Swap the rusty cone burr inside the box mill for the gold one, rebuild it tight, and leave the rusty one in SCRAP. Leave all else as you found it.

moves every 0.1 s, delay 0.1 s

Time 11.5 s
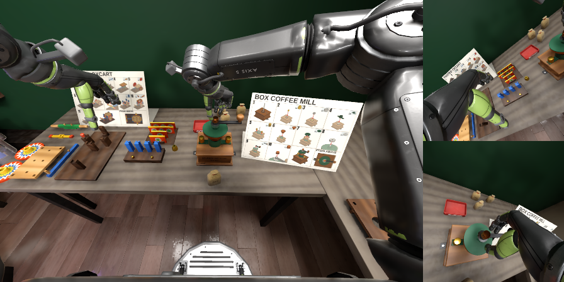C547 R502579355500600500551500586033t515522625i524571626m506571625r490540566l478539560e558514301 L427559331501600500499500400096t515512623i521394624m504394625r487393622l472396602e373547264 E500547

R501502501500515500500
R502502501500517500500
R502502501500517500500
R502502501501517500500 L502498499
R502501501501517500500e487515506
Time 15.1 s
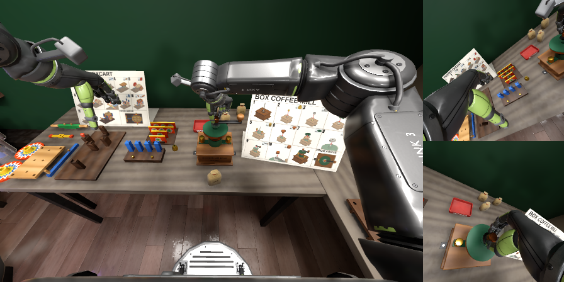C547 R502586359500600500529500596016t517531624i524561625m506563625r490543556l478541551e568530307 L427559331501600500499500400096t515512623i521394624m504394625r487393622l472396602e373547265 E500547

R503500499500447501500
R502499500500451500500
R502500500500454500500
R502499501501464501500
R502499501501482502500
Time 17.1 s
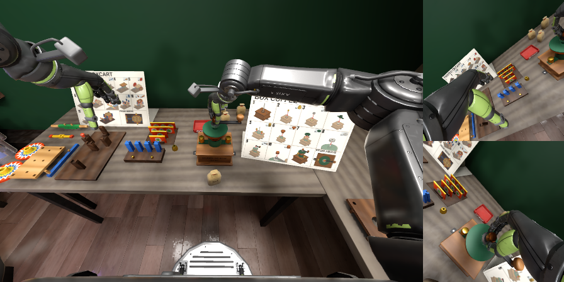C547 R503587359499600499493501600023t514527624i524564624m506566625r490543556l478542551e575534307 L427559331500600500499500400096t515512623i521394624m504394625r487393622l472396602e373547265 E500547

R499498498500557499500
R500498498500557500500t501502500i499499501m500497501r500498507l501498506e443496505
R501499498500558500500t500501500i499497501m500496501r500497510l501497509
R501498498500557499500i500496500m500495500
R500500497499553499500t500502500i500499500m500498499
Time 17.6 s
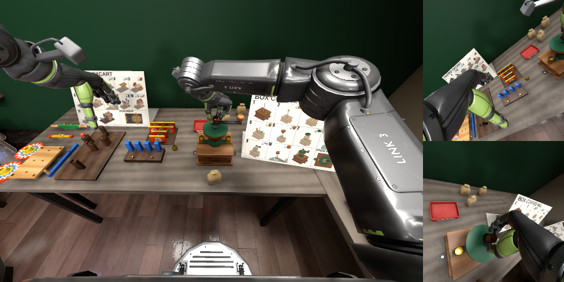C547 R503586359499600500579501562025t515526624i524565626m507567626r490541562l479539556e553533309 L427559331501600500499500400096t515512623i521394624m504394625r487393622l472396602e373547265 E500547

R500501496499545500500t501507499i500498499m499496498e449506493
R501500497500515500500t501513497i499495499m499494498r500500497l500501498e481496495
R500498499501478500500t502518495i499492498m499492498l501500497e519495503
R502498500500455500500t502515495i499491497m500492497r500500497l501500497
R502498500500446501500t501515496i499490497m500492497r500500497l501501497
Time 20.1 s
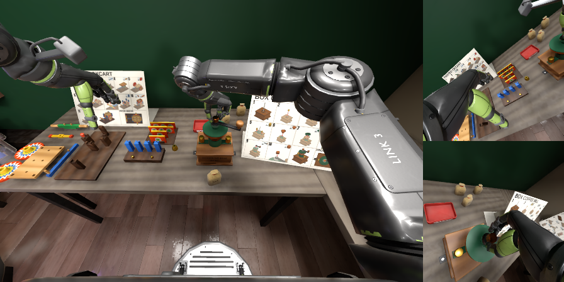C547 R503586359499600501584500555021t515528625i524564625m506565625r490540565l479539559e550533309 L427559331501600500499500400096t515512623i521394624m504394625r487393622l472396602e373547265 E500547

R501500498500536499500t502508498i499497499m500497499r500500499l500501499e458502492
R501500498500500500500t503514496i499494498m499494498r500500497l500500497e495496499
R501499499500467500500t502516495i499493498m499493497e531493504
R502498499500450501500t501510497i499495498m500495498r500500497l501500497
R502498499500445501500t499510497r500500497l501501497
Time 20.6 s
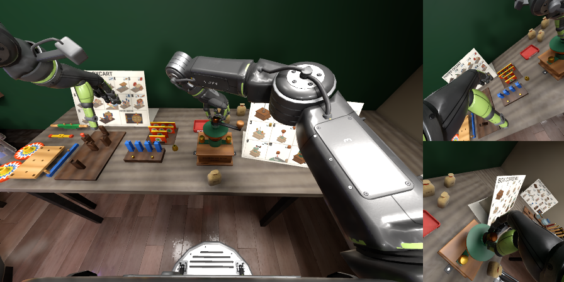C547 R503587359500600500595500530017t516531624i523562625m506563625r490540563l479539557e543534308 L427559331501600500499500400096t515512623i521394624m504394625r487393622l472396602e374547265 E500547

R502499499500443500500t499512496i499495498m500495498
R501498499500442500500t499515495i500494498r500500497l500500498
R501498500500442500500t499516495m500494498l500500498
R502499500500443500500i499494498r500501497l500500498
R502499500500446501500l500501498
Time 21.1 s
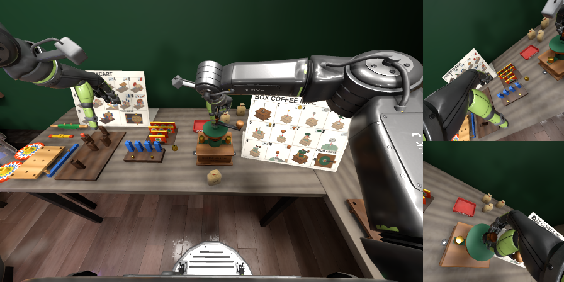C547 R502587359500600499520501598016t516531624i524561624m506563624r490540559l479539554e570530307 L427559331501600500499500400096t515512623i521394624m504394625r487393622l472396602e373547265 E500547

R502499500500449501500r500501498
R502499500500453501500
R502499501501457501500
R501499501501471501500t498515495r499501499l500501499
hold
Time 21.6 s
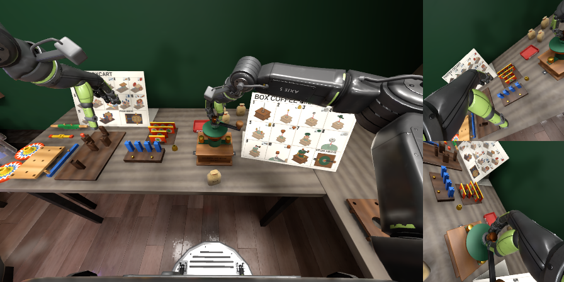C547 R502587358500600500434500575016t516531624i523562624m506563625r490541557l479540552e586539304 L427559331501600500499500400096t515512623i521394624m504394625r487393622l472396602e373547265 E500547

R501499501500498501500
hold
R501499501500501500500t498513496i499495499m500495498r500501499
R502499502500515500500t499505498i500498499m500498499r500501500
R502499502500532500500t500499500i500501500m500501500r500499500
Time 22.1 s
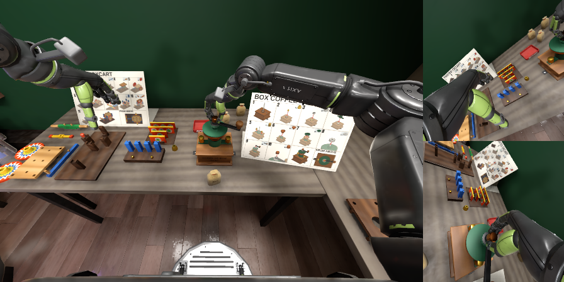C547 R502587358500600500427500568016t516531624i523562625m507563625r490542556l478541551e587540304 L427559331501600500499500400096t515512623i521394624m504394625r487393622l472396602e373547265 E500547

R502499501500544500500t501497500i500503500m500503500r500499500e483491505
R501498500500552500500t501497500i500504500m500504500
R500499500500556501500
R500498500501557500500
R500498499500557499500
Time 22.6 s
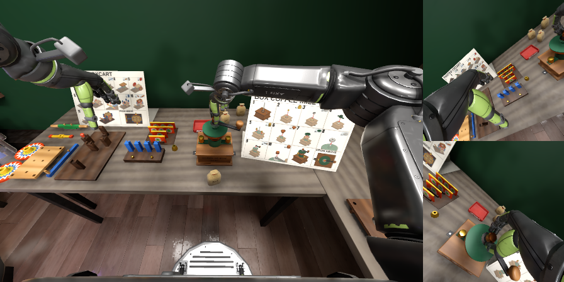C547 R503587359499600499499501600025t515526624i524565624m507567625r490542556l478541551e576534306 L427559331500600500499500400096t515512623i521394624m504394625r487393622l472396602e373547265 E500547

R500498498500558499500t500501500i500502501r500500502l500499502
R501499498500558499500t499504500i500498501m500496500r500498510l501498509e442499502
R501500498500558500500
R501499498500554500500t500504500i500495500m500496500
R501501498499549499500t500499500i500495500m500496500e446512493
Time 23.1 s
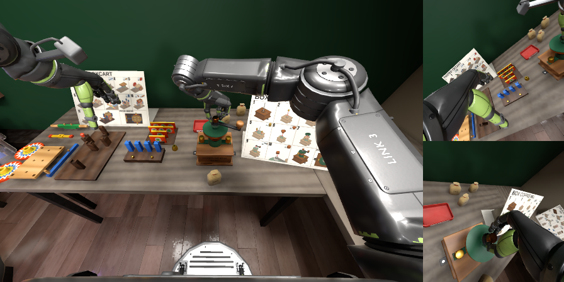C547 R503586359499600501588500547022t515528624i524565625m507565625r490540564l479539558e548533309 L427559331500600500499500400096t515512623i521394624m504394625r487393622l472396602e373547265 E500547

R501499498499523499500t501504499i500498499m499499499
R501498498500486500500t502511497i499497498m499497499r500501498l500500498e512496502
R502498499501460501500t502517495i499494497m499493497r500500497
R502498500501448501500t500510498i499495499m500496499r500500497l501500497
R502498499500444500500t500511497i499495499r500500497
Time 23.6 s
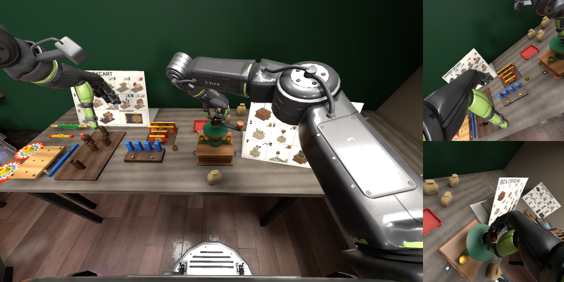C547 R503587359500600500594500535018t516530624i524563625m506563624r490540564l479539558e544533308 L427559331501600500499500400096t515512623i521394624m504394625r487393622l472396602e373547265 E500547

R502498500500443500500t500513497i499495499m500497499r500500497l501501498
R501499500500442500500t499514496i499493498m500496498r500500497l500500498e554503496
R501499500500442500500t499515495m500495498r500500497l500500498
R502499500500444500500t499516495i499491498m500494498l500500498
R502499500500447500500i499492498r500501497l500501498
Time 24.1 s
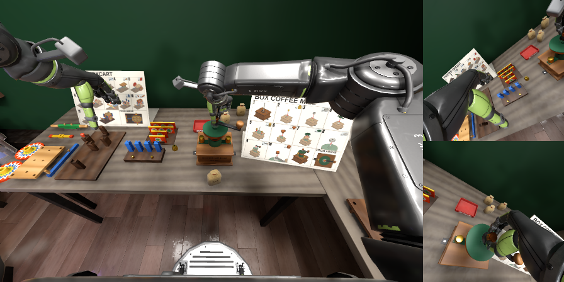C547 R503586359500600500514500599017t516530624i524562625m506562624r490540560l479540555e572531307 L427559331501600500499500400096t515512623i521394624m504394625r487393622l472396602e373547265 E500547

R502499500500450501500
R502499501500453501500l500501498
R502499501501464501500t499511497i499495498m500496498
R502499501501496501500t500503499i500499499m500499499l500500501
R501499501500527500500t500499500i500501500m500502500r500500501
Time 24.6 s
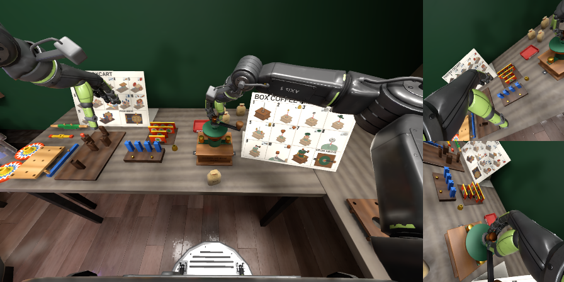C547 R502586359500600500433500575016t516530624i524562625m506562625r490541557l478541552e586539304 L427559331501600500499500400096t515512623i521394624m504394625r487393622l472396602e373547265 E500547

R501499501500545500500t500497500i500503500m500504500e480491506
R501499500500553501500t500496500i500504500m500505500
R500499499500556501500i500504500
R500498499501557500500t500499500i500504500r500499502l500499501
R500499499500558499500i499502500m500501501r500500502l501498503e444490507
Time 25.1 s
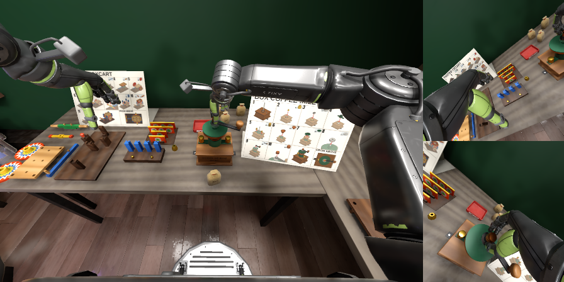C547 R503586359499600499505501600026t516526624i525566625m506567624r490541558l478541553e575534307 L427559331501600500499500400096t515512623i521394624m504394625r487393622l472396602e373547265 E500547

R500499499500558499500t499505500i499496500m501497501r500500507l501499506
R501499499500558499500i499496500
R501499498500557499500i500496500m500495500l500500503
R501500498499553499500t500499500i500496500m500495500
R501500498499544500500t501503499i500499500m500499499e452505491
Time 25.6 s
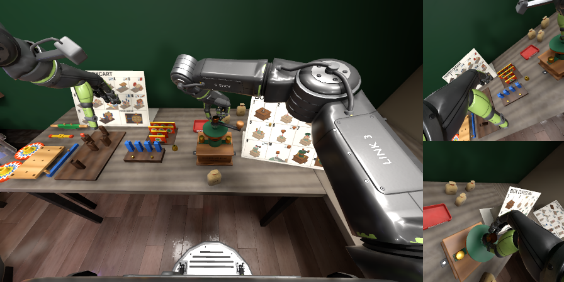C547 R503586359500600501591500542021t514528624i524564625m506564625r490540565l479539559e546534309 L427559331501600500499500400096t515512623i521394624m504394625r487393622l472396602e373547265 E500547

R501500497500512500500t501510498i499497499m500496498r500500499l500500498
R500499498501477500500t502516496i499495498m499494497r500500497l501500497e521495503
R502498499500456500500t502515496i499494498m499491497
R502498499500447501500t500515496i499493498m500491497r500500497l501501497
R502499499500443500500t499515495r500500497
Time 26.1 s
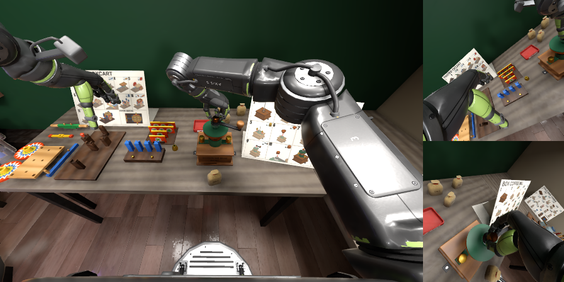C547 R503586359500600500591500541016t517531624i523562625m506563625r490540563l479539557e546533308 L427559331501600500499500400096t515512623i521394624m504394625r487393622l472396602e373547265 E500547

R502499499500442500500t498515495l500500498
R502499500500442500500r500500497l500500498
R502499500500443500500
R502499500500445500500t497516495r500501497l500501498
R502499500500448500500
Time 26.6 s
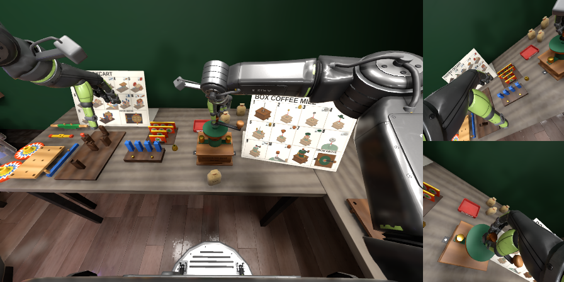C547 R502586359500600500508500600016t517531624i523561625m506562625r490540559l479540553e573530306 L427559331501600500499500400096t515512623i521394624m504394625r487393622l472396602e373547265 E500547

R502499500500451501500
R503500501500454501500t497515495r499501499l500501499
R503499501501465501500
R502499502501482501500
Rt496515495i499495498r500501499
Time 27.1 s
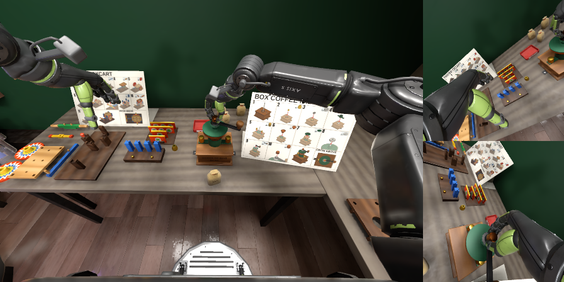C547 R502586358500600500430500571016t516531624i523561625m506563625r490542557l478541552e587539304 L427559331501600500499500400096t515512623i521394624m504394625r487393622l472396602e373547265 E500547

hold
hold
R501499499500500500500
hold
hold
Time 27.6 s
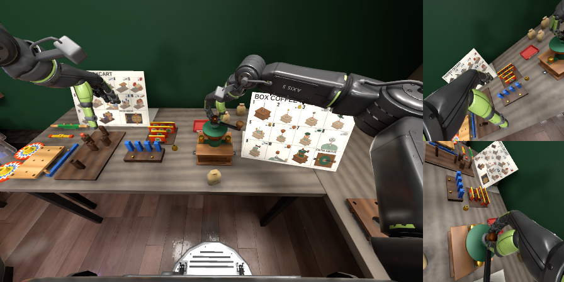C547 R502586358500600501426499567016t515531624i523561624m507563625r490542556l478542551e587540304 L427559331501600500499500400096t515512623i521394624m504394625r487393622l472396602e373547265 E500547

hold
R501499499
hold
hold
hold
R502499500500517500500t498512496i500497499m500494497
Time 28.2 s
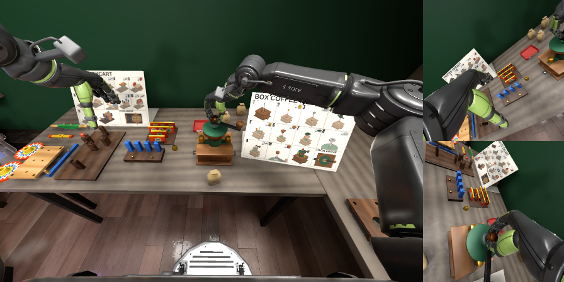C547 R502586358500600500426499567016t514531624i523561624m507563625r490542556l478542551e587540304 L427559331501600500499500400096t515512623i521394624m504394625r487393622l472396602e373547265 E500547

R503499501500534500500t499504499i500499500m500498499
R503499502500543500500t501499500i500501500m500501500e483491505
R503499502500550500500t501496500i499503500m500502500
R502500500500555500500t500496500i499504500m500504500
R500499499500557500500
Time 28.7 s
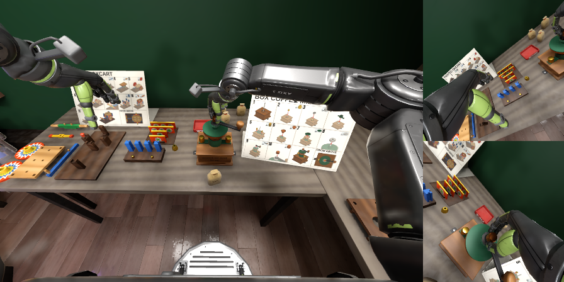C547 R503586359500600500479500598021t514528624i523563625m507565625r490542556l478542551e581535305 L427559331501600500499500400096t515512623i521394624m504394625r487393622l472396602e373547265 E500547

R499498498500557500500t501499500i500501500
R499498498500557500500i501502501m499498500r500499502l500499502
R500499498500558500500i501498501m499495500r500498510l501497508e442500503
R500500498500558499500m500495500l501498508
R500499498500554499500i500495500m500495500
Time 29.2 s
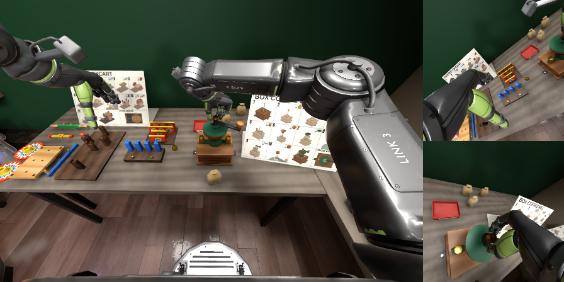C547 R503586359499600500576501565026t514526624i524566625m506566625r490541559l478540554e554532309 L427559331501600500499500400096t515512623i521394624m504394625r487393622l472396602e373547265 E500547

R500501497499548500500t501503500i500498499m500499499e448510493
R501500497500522500500t501509498i499497498m500497498r500500498l500500499
R500498498500484500500t502515497i499495498m500495498r500500497l500500497e514498502
R502498499500458501500t501515496i499493498m500493497
R502498500500447501500i499492498r500500497l501501497
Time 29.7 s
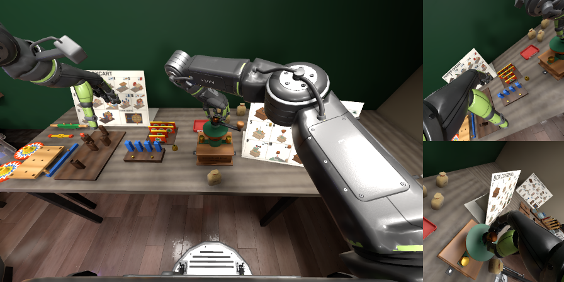C547 R503586358500600500598500519018t516530624i523563625m506563625r490540564l479539558e540534307 L427559331501600500499500400096t515512623i521394624m504394625r487393622l472396602e374547265 E500547

R502498500500444500500t500515496i499491498m499493498r500500497
R501498500500443500500i499492498l501501498
R501498500500442501500r500500497l500500498
R501499499500442501500
R502499499501444500500r500501497l500500498
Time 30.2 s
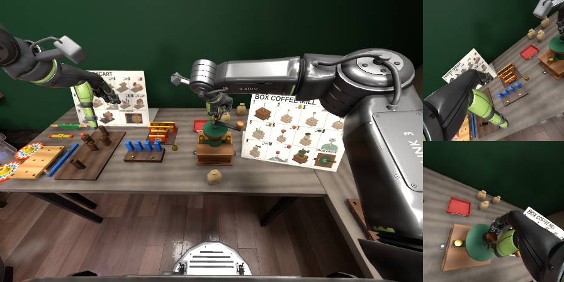C547 R503586359500600499533501594017t516530624i523562625m505561625r490540560l479540555e567530307 L427559331501600500499500400096t515512623i521394624m504394625r487393622l472396602e373547265 E500547

R502499499500447500500
R502499499500450500500
R502499500500454501500t499514495r500501498l500501498
R502499500500467501500t499509497i499494498m500496498r500501499l500501499
R502499500500500501500t500502500i500499500m500499500r500500501l500500501
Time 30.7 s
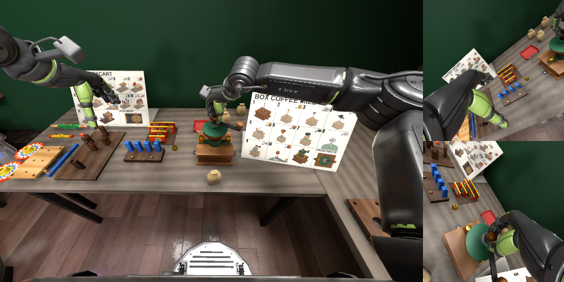C547 R503586358501600500441501581017t516530624i524563625m505561625r490541557l479541552e586537303 L427559331501600500499500400096t515512623i521394624m504394625r487393622l472396602e373547265 E500547

R501500500500530501500t500498500i500501500m500502500r500499501l500499501e491492502
R500500499500546500500t500496500i500503500m500504500e479494507
R500499499500553500500t501496500i500505500m500505500
R500499500501556500500
R500498500501557500500t500499500m500503500r500500501l501500501
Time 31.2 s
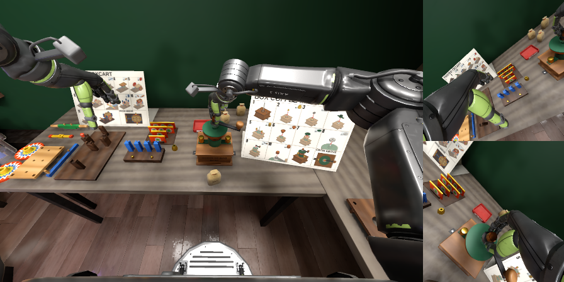C547 R503586358500600499487501599024t516527624i524566625m505565625r490541558l478540552e579535306 L427559331501600500499500400096t515512623i521394624m504394625r487393622l472396602e373547265 E500547

R500498499500558500500m500502500r500500503l501499504e445490506
R501499499500558500500t499505500i500494500m501495500r500499508l501499507
R501499499500558499500t499504500m501496500l500499506
R501499498499557500500t499504500i500494500m501495500
R501500498499552500500t500501500i500499500m500500499
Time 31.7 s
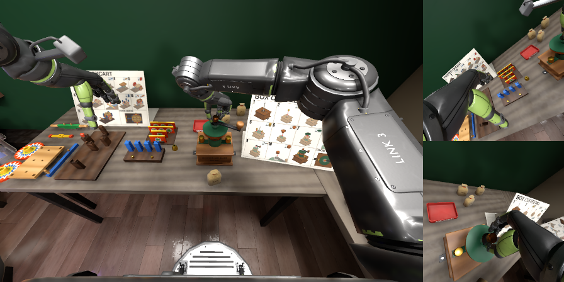C547 R503586359499600501581500559022t515527624i524564626m506564625r491540565l479539559e551533309 L427559331501600500499500400096t515512623i521394624m504394625r487393622l472396602e373547265 E500547

R501501498499541499500t501507499i499497499m500497499r500501499l500500499e452504491
R501500497500508499500t501513496i499495497m499494497r500500497l501500497e487495496
R500497498501473500500t502516495i499493498m499493498e526495504
R502498499500452501500t501515495i499492497m499490496r500500497l501501497e544487504
R502498499500445501500t499512497i499493499m500492498r500500497l501500497
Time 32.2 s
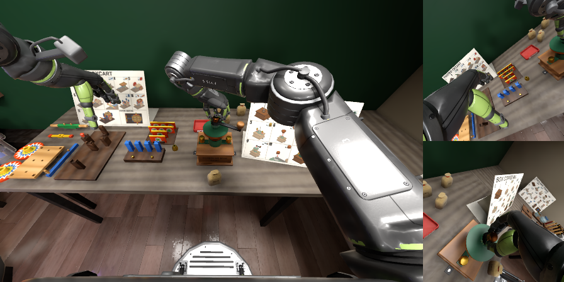C547 R503586359500600500597499526016t516531624i524562625m506563625r491540563l479539557e542534308 L427559331501600500499500400096t515512623i521394624m504394625r487393622l472396602e374547265 E500547

R502498499500443500500t497510497i499495498m501494498
R502498499500443500500t497512496r499500497l500500498e553498497
R502498499500443500500t497515495i499494498m500494497r499500497l500500498
R502499499500443500500m500493497
R502499499500445500500t496515495r500501498l500501498
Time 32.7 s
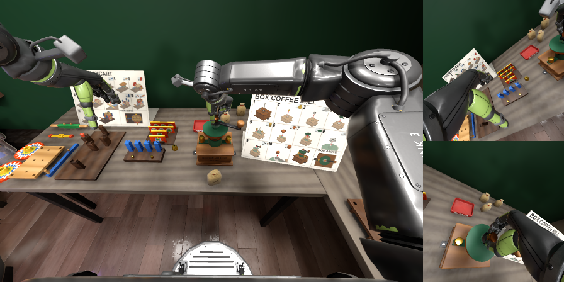C547 R503586359500600500525500597016t518531624i524561625m506562625r490540559l479539554e569530307 L427559331501600500499500400096t515512623i521394624m504394625r487393622l472396602e373547265 E500547

R503499499500448500500
R503499500500452501500
R503499501500455501500
R503499501500468501500r500501499l500501499
R503499501500486501500
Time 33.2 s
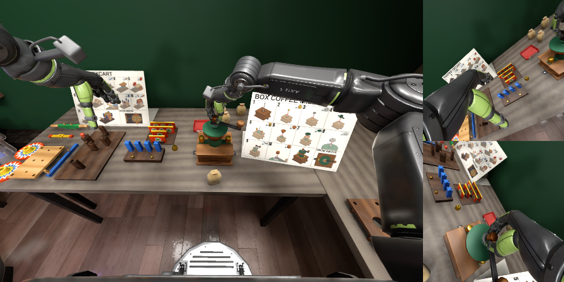C547 R502586358500600500435500576016t517531624i524561625m507563625r490541557l479540552e587538304 L427559331501600500499500400096t515512623i521394624m504394625r487393622l472396602e373547265 E500547

hold
R502499501t496514496r499502499l500501500
Rr500501500
R502499501500512500500t498507498i499497499m500496498
R503498501500529500500t501500500i500501500m500501500r500499500l500499500
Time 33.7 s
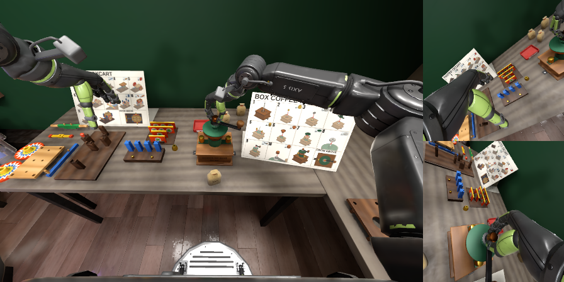C547 R502586358499600500426499568016t516531624i524560625m507563625r490542556l478542551e587540304 L427559331501600500499500400096t515512623i521394624m504394625r487393622l472396602e373547265 E500547

R503498501500542499500t501498500i500503500m500502500r500499500e485489504
R502498501500551500500t501496500i500504500m500503500
R501499500500555501500i500503500m500503500
R500498499500557500500t501498500
R500498499500558499500
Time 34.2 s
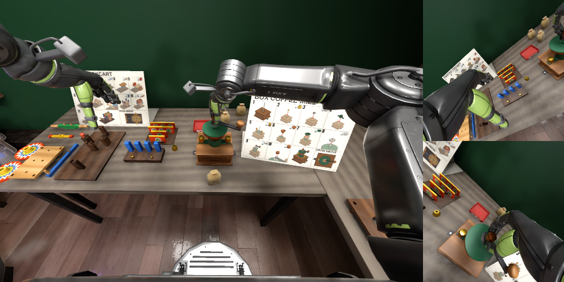C547 R503586359499600500495500600024t516527624i524565625m507567625r490541556l478541551e577534306 L427559331500600500499500400096t515512623i521394624m504394625r487393622l472396602e373547265 E500547

R499499499500558499500i500502500m500501500r500499502l501500501
R500499499500557500500t498504500i499495500m499495500r500499510l501498509e442500504
R501499499500557500500i499495500
R501499498500555500500
R501501497499550499500t500501500i500500499m500500499e446511494
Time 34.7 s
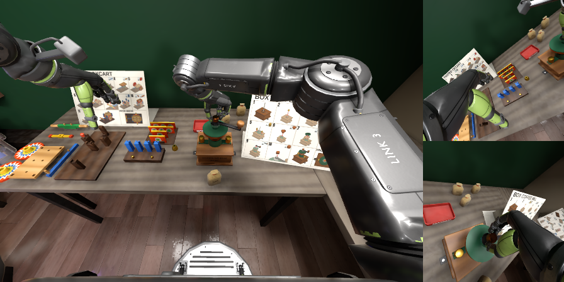C547 R503586359499600501586500551021t515528624i524563625m506564625r490540564l479539558e549533309 L427559331501600500499500400096t515512623i521394624m504394625r487393622l472396602e373547265 E500547

R501500498499530499500t502507498i500498499m500498498r500500499l500500499e464502492
R501498499500494500500t502514496i499494498m500495498r500500497l501500497e503498500
R502498499500465501500t502516495i499492498m500492497
R502498499501450501500t501514496r500500497l501501497
R502498499501444500500t501515496i499492498r500500497l501500497
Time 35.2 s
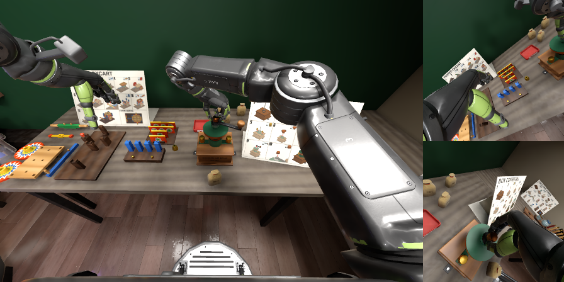C547 R503586359500600500595500531017t516530624i524562625m506563624r490540564l479539557e543533308 L427559331501600500499500400096t515512623i521394624m504394625r487393622l472396602e374547265 E500547

R502498499500442500500m500494498r500500497
R501498500500442500500t500516495r500500497l500500498
R501499500500442500500r500500497l500500498
R502499499500443500500
R502499499500446500500t499516495r500501498l500501498
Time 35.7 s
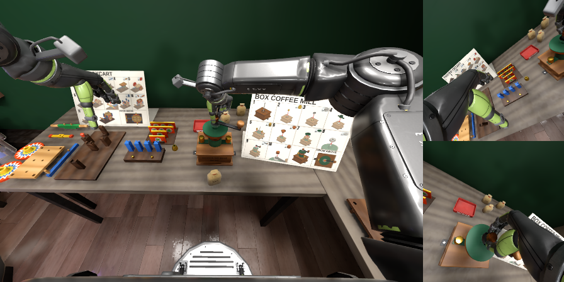C547 R503586359500600500518500598017t516530624i524561625m506562624r490540559l479539554e571529306 L427559331501600500499500400096t515512623i521394624m504394625r487393622l472396602e373547265 E500547

R502499500500449501500
R502499500500452501500
R502499500501459501500t500512496i499494498m500495498r499501499
R502499501501489501500t500505499i499498499m500498499r499500500
R502499501500523500500t500499500i500501500m500501500r500499500
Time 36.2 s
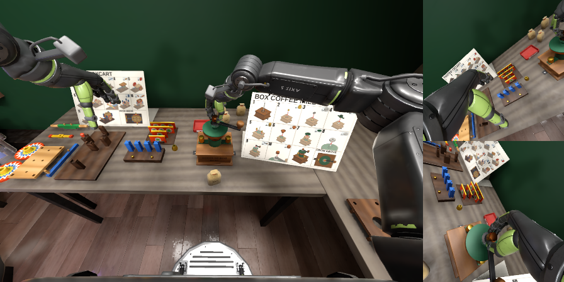C547 R503586358500600500434500575017t516530624i524561625m507562625r490541557l479540552e586538303 L427559331501600500499500400096t515512623i521394624m504394625r487393622l472396602e373547265 E500547

R502499500500543500500t500497500i500503500m500503500e484493505
R501499500500552500500t500496500i500504500m500504500
R500499499500556500500
R500498499501557500500i500503500r500500501l500500501
R500499499501557500500i500503500m500502500r500500503l500498502
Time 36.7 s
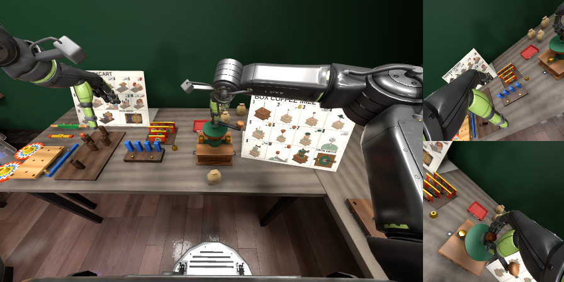C547 R503586359500600499502501600025t516526624i524566625m507567625r490540557l479540552e575533306 L427559331500600500499500400096t515512623i521394624m504394625r487393622l472396602e373547265 E500547

R500499499500558500500t499502500i500498500m500499500r500500508l500499508e443496505
R500499499499558499500t499505500i499496500m500496500
R500498499500557499500
R501499498500554499500t500499500i500496500m500496500
R502501497499547500500t501500500i500498500e449508494
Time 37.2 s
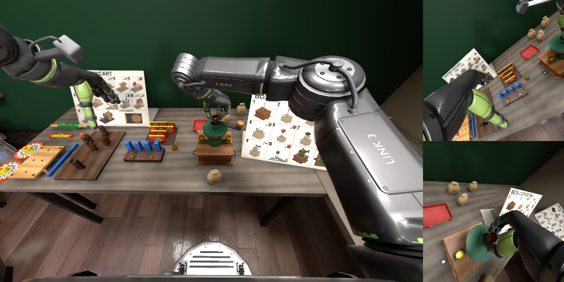C547 R503585359500600500589500545021t515528624i523564625m507564625r490540565l479539560e547533309 L427559331501600500499500400096t515512623i521394624m504394625r487393622l472396602e373547265 E500547

R501500498500519500500t501507498i500498499l500500499
R500497499501483500500t501514496i499496498m499496498r500500497l501500497e516495501
R501498499500458500500t502517495i499493498m499493497
R502498499500447500500t501515496r500500497
R502498499500444500500i499493498m500493497r500500497l501500498
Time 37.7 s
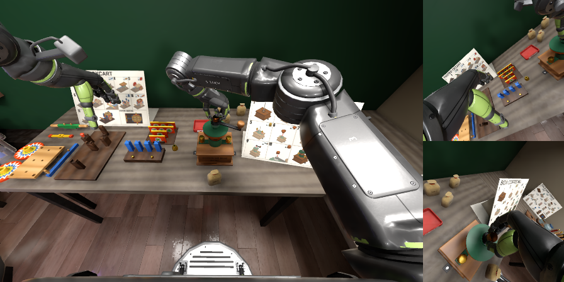C547 R503586359500600500593500537017t516531623i524562625m506563625r491540563l479539557e544533308 L427559331501600500499500400096t515512623i521394624m504394625r487393622l472396602e373547265 E500547

R502498500500443501500l500500498
R502498500500442501500t499514496r500500497l500500498
R502498500500442500500r500500497l500500498
R502499500500444500500
R502499500500447500500r499501498l500501498
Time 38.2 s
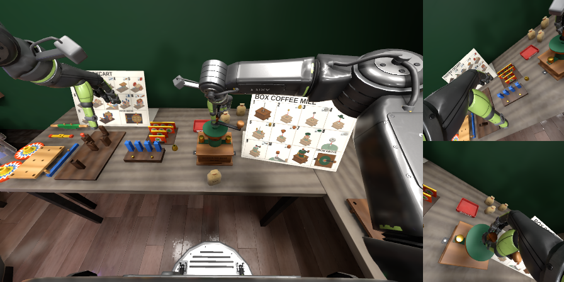C547 R503586359500600499512501599016t516531624i524562625m506562624r491540559l479539554e572530306 L427559331501600500499500400096t515512623i521394624m504394625r487393622l472396602e373547265 E500547

R502499500500450501500
R502499500501454501500
R502499500501462501500t498514496r500501499l500501498
R502499501501478501500
hold
